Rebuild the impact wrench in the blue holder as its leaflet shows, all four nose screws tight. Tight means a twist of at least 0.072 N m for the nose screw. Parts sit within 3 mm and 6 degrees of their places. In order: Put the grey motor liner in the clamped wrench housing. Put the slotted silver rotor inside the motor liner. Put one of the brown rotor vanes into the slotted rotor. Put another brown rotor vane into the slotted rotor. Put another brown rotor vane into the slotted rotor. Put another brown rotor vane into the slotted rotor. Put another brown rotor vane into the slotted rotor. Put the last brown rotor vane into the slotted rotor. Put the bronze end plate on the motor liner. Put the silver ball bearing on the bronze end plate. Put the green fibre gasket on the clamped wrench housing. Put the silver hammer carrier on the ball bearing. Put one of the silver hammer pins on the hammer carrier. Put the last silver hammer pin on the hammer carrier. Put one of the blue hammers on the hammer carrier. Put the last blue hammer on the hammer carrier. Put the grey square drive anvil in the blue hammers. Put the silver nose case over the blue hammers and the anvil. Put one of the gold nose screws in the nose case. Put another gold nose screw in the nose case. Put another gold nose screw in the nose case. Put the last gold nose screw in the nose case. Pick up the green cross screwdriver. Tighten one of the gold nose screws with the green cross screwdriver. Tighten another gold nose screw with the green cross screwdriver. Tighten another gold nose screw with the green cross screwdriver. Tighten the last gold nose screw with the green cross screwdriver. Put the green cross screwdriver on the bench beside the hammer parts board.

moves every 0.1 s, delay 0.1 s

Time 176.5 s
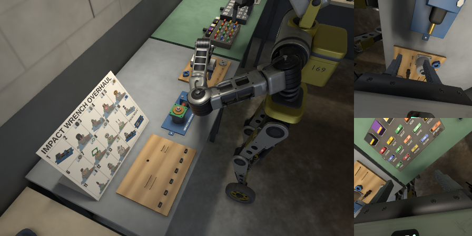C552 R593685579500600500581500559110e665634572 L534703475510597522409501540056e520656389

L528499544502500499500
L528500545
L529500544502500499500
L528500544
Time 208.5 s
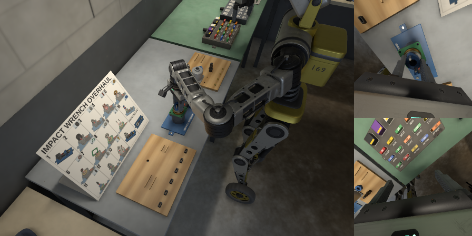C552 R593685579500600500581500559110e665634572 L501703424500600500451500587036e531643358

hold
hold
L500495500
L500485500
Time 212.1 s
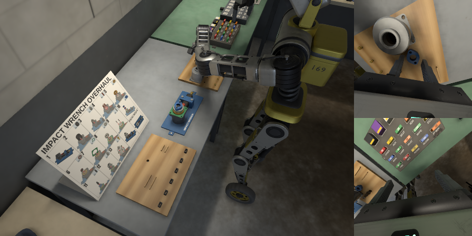C552 R593685579500600500581500559110e665634572 L531721512500600500450500586045e531656440

L500513500
L500508500
hold
hold
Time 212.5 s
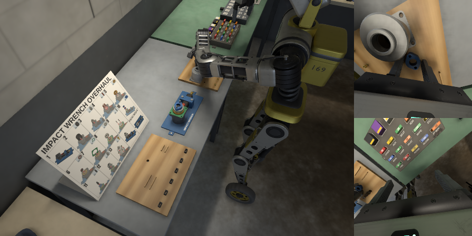C552 R593685579500600500581500559110e665634572 L531725512500600500450500587045e532658440

L500500500500500500483
hold
hold
hold
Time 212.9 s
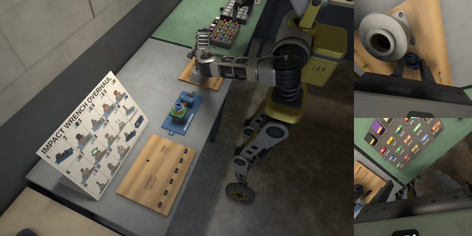C552 R593685579500600500581500559110e665634572 L531725512500600500450500587036e532658440

L500498500
L499492500
L499484500
L500473500
L500462500
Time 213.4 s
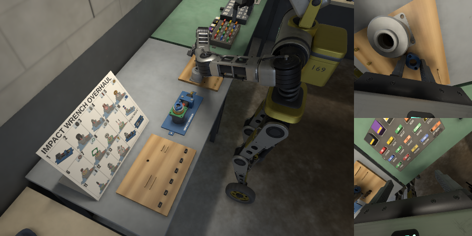C552 R593685579500600500581500559110e665634572 L531718512500600500450500587036e530654440

L499456495
L496458488
L490471473
L486486459
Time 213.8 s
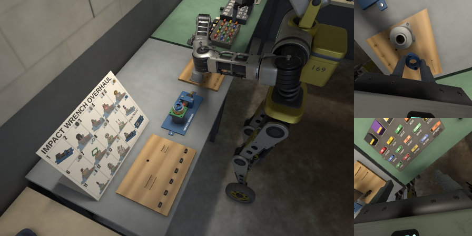C552 R593685579500600500581500559110e665634572 L529702505500600500450499587036e524646433

L484493452499501500500e484503454
L484495452e487501452
L484496452e490498453
L484495452
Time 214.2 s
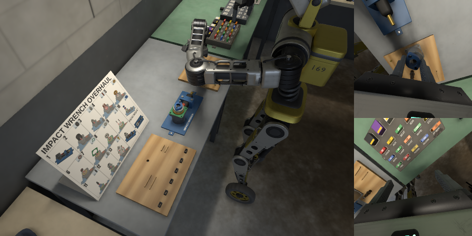C552 R593685579500600500581500559110e665634572 L522699484499600500451500587036e518646412

L484495452
L483494452
L483494452
L484495452500501500500
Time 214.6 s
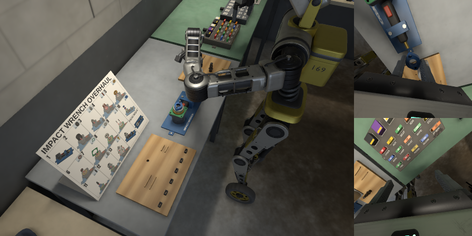C552 R593685579500600500581500559110e665634572 L514696463500600500451500587036e518644391

L484495452
L484494453
L484494453
L484495453
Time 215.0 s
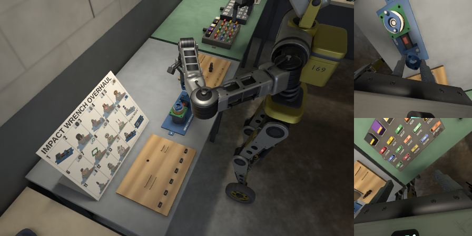C552 R593685579500600500581500559110e665634572 L507694441500600500451499587036e523642371

L485495456
L487497461
L491504473
L495510487
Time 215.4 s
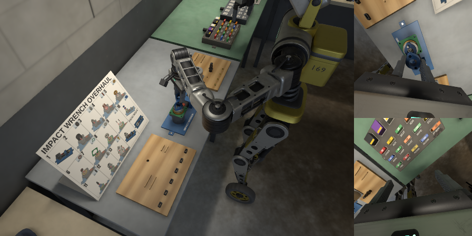C552 R593685579500600500581500559110e665634572 L501693425500600501451499587036e530640358

L498508495
hold
hold
hold
L500501501500501499500
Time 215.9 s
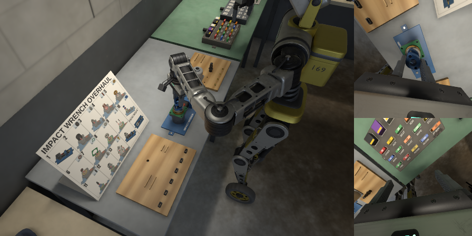C552 R593685579500600500581500559110e665634572 L501695424500600500451500587036e531641358

L501502502
L501504501
L500505500
L500506500
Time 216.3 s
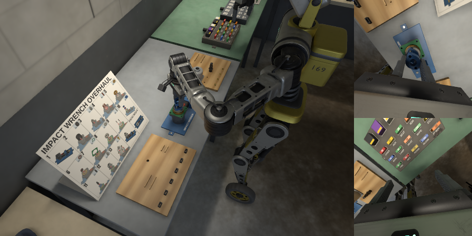C552 R593685579500600500581500559110e665634572 L501697424501600500452500588036e531641358

L500506500
L500506500
L500506500
hold
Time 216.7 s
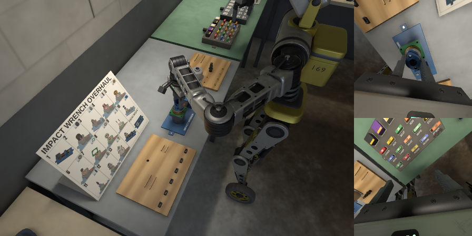C552 R593685579500600500581500559110e665634572 L501699424501600500452500588036e531642358

L500501500
hold
hold
L500500500500500500514
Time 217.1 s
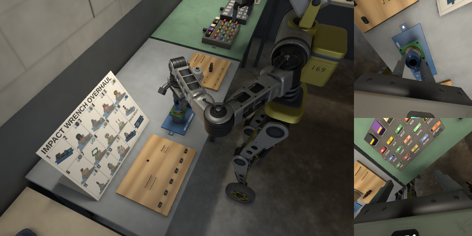C552 R593685579500600500581500559110e665634572 L501700424501600500452500588036e531642358

L500500500500500500506
hold
hold
L500498500
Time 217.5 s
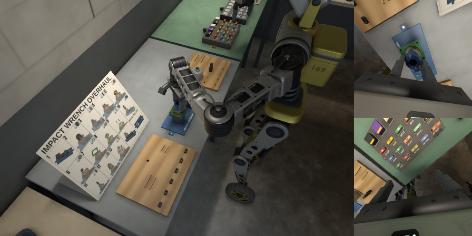C552 R593685579500600500581500559110e665634572 L501700424501600500452500588042e531642358

L500489500
L502481503500501500500
L510481518500505500500
L518485534500510500500
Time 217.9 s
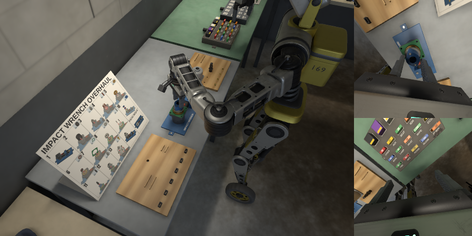C552 R593685579500600500581500559110e665634572 L502695425500600500454500589042e529641360

L522492543500513500500e482499529
L524498546500514500500e481500536
L525500547500514500500
L525500547500515500478
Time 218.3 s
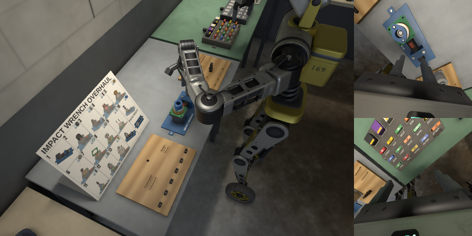C552 R593685579500600500581500559110e665634572 L512692445500600500472500596042e521641376

L525500547500515500500
L525500547501514500500
L525500547501514500500
L525500547500514500500
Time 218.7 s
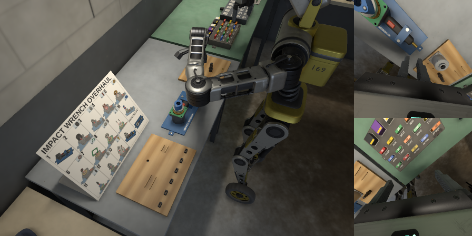C552 R593685579500600500581500559110e665634572 L523692465500600500494500600020e517643397

L525500547500514500500
L525500547501515500500
L525500547501515500500
L525500547500514500500
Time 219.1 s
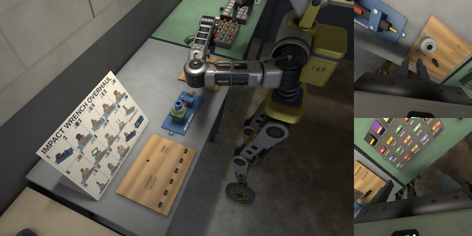C552 R593685579500600500581500559110e665634572 L535692487500600500517500599020e519643420

L525501547500514500500
L523505544501513500500
L517520533501510500500
L511534521501507500500
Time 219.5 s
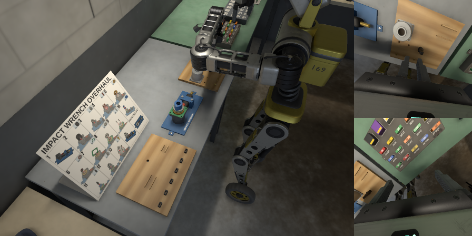C552 R593685579500600500581500559110e665634572 L545694506500600499537500593020e526644439

L504533509
L500524502
L500513500
hold
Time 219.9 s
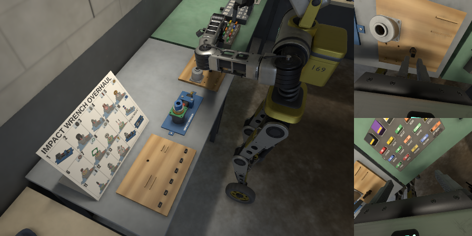C552 R593685579500600500581500559110e665634572 L547706510500600500541500591020e529649441

hold
hold
L500506499
L500512500500499500500
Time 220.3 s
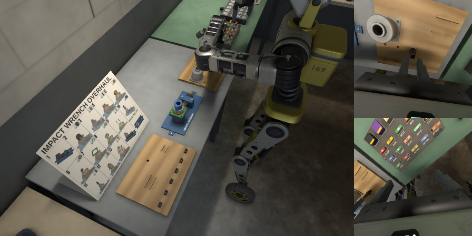C552 R593685579500600500581500559110e665634572 L547708510500600500541500591020e529649440

L499514500
L500513501
L500512500
L500510500
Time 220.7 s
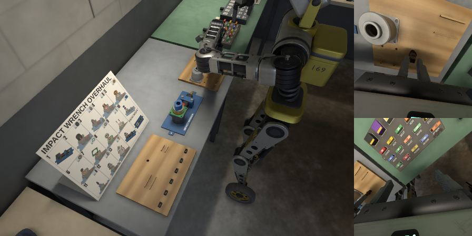C552 R593685579500600500581500559110e665634572 L547714510500600500540500592020e529652440

L499506500
L500502500
hold
L500500500500499500487
hold
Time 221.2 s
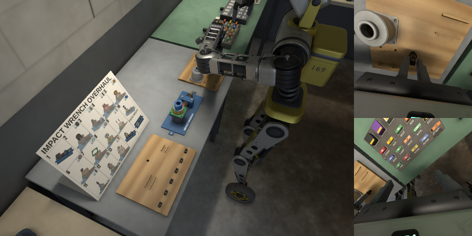C552 R593685579500600500581500559110e665634572 L547715510500600500540500592020e530653440

hold
hold
L500499500
L500493500500500500495
L500485500
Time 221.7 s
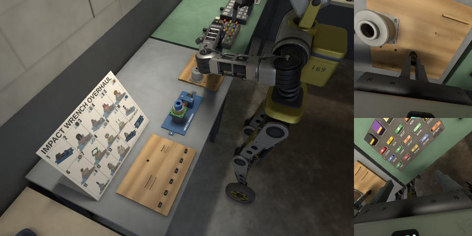C552 R593685579500600500581500559110e665634572 L547715510500600500539500592012e529652440

L500478500
L500472499
L496466493
L491463484
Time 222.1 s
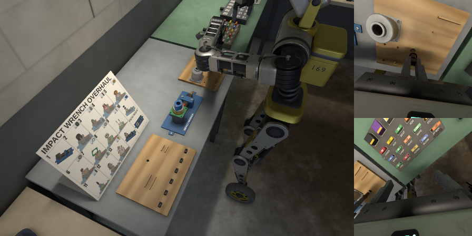C552 R593685579500600500581500559110e665634572 L547706510500600500539500592012e528648440

L484473470
L479485459500501500500
L476490454
L475490454
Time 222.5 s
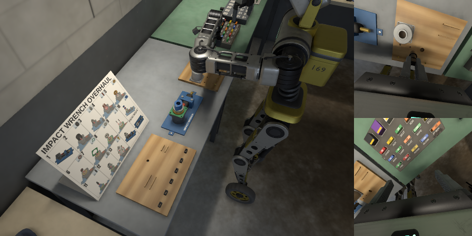C552 R593685579500600500581500559110e665634572 L539694495500600501540499592012e519642422

L476491454499500500500
L476491454
L475491453
L475491453
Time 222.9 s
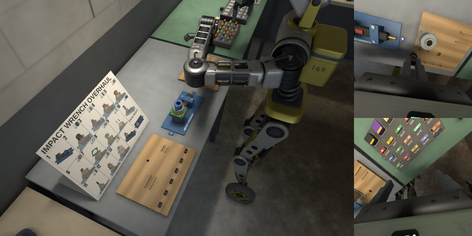C552 R593685579500600500581500559110e665634572 L528689475500600500540500592012e516640401

L476490454
L476490455
L476491455
L476491454
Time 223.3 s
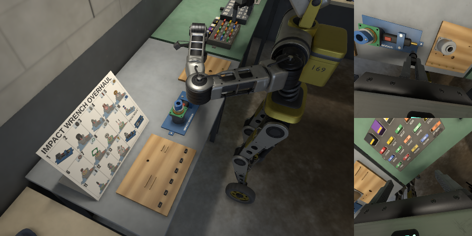C552 R593685579500600500581500559110e665634572 L517685454500600500540500592012e519637380

L476490454499501500500
L476490455
L476491457500500500500
L479494461
